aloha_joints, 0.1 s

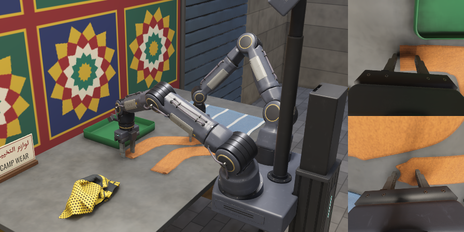R joints 13 40 14 106 -45 42 -89, 454 -216 814, 1 1 -100, 84 55 1, 51. L joints -10 71 4 50 -25 65 18, 639 73 814, 0 -1 -100, -9 -100 1, 49. Torso joints 490. Base. Camera -469 1388 1714, 51 -77 -39, -83 -55 1
[-0.174, 1.232, 0.062, 0.871, -0.430, 1.139, 0.306, 0.44, 0.225, 0.704, 0.241, 1.855, -0.787, 0.738, -1.560, 0.46, 0.490, 0.000, 0.000, 0.000]

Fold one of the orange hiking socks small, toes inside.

[-0.179, 1.238, 0.056, 0.871, -0.435, 1.139, 0.313, 0.44, 0.220, 0.710, 0.235, 1.851, -0.787, 0.742, -1.551, 0.46, 0.489, 0.000, 0.000, 0.000]
